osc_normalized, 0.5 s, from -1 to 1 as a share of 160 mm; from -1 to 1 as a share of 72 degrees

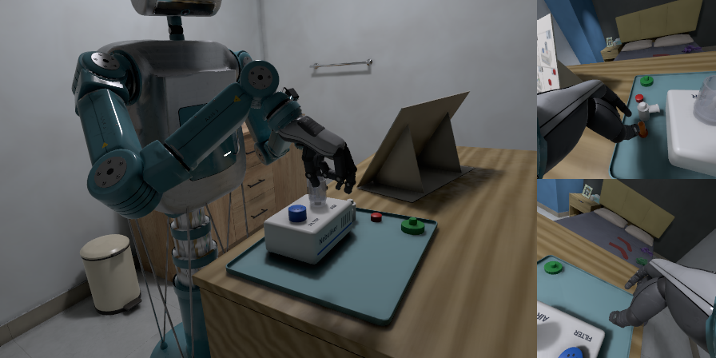R 537 -135 186, 3 24 -97, 99 -16 0, 35, tips 15 13 124, 15 81 125, 7 44 74. L 431 120 83, 24 -40 -88, -86 -51 -1, 10, tips 16 -28 124, 16 -62 124, 6 -44 74. Base. Camera 783 -711 406, -53 79 -31, 84 53 -8

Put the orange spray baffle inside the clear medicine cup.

[0.000, 0.000, 0.000, 0.000, 0.000, 0.000, 0.28, 0.000, 0.000, 0.000, 0.000, 0.000, 0.000, 0.000, 0.000, 0.000, 0.022, -0.034, -0.073, 0.000, 0.000, 0.000, 0.65, -0.007, 0.029, 0.005, -0.002, -0.042, 0.009, 0.000, 0.000, 0.000, 0.000, 0.000, 0.000]
